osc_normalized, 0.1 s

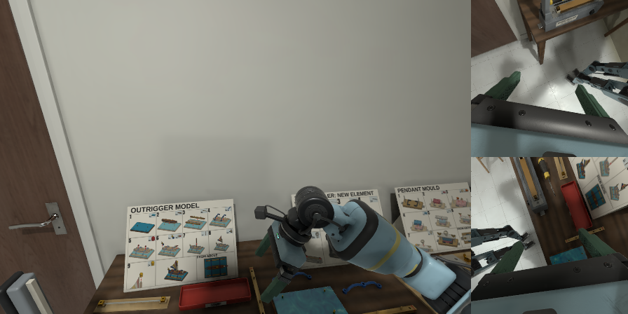R 391 -267 272, 23 41 -88, 89 -46 1, 110. L 315 397 273, 27 -39 -88, -82 -57 0, 110. Base. Head -27 18. Camera 108 -44 678, 85 -44 -30, -46 -89 0

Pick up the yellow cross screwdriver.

[0.000, 0.000, 0.000, 0.000, 0.000, 0.000, -1.00, 0.000, 0.000, 0.000, 0.000, 0.000, 0.000, -1.00, 0.026, -0.074, 0.020, 0.000, 0.000]
